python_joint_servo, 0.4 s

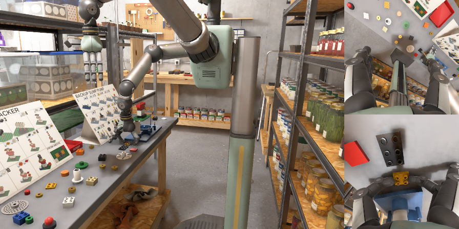R joints 87 -22 -131 65 -60 12 -172, 466 99 1, 3 -15 -99, 99 -12 5, 27, tips 0 -24 128, 23 98 133, 0 21 129, -23 97 134. L joints 155 52 -143 107 -84 34 -108, 464 388 397, 0 -1 -100, 54 -84 0, 126, tips 0 76 145, 23 -74 147, 0 -74 147, -23 -74 147. Torso joints 812. Base. Camera -94 1280 502, 25 -93 -25, -96 -26 1
right.servo_j([1.520, -0.389, -2.288, 1.140, -1.052, 0.202, -2.996])
right.gripper.move(0.027)
right.move_thumb(0.000, -0.024, 0.128)
right.move_index(0.023, 0.098, 0.133)
right.move_middle(0.000, 0.021, 0.129)
right.move_ring(-0.023, 0.097, 0.134)
left.servo_j([2.703, 0.906, -2.500, 1.876, -1.463, 0.595, -1.876])
left.gripper.move(0.126)
left.move_thumb(0.000, 0.076, 0.145)
left.move_index(0.023, -0.074, 0.147)
left.move_middle(0.000, -0.074, 0.147)
left.move_ring(-0.023, -0.074, 0.147)
torso.move(0.812)
base.move(0.000, 0.000, 0.000)

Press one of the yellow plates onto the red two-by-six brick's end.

right.servo_j([1.556, -0.375, -2.260, 1.180, -1.071, 0.208, -2.976])
right.gripper.move(0.011)
right.move_thumb(0.000, -0.021, 0.127)
right.move_index(0.023, 0.094, 0.136)
right.move_middle(0.000, 0.017, 0.128)
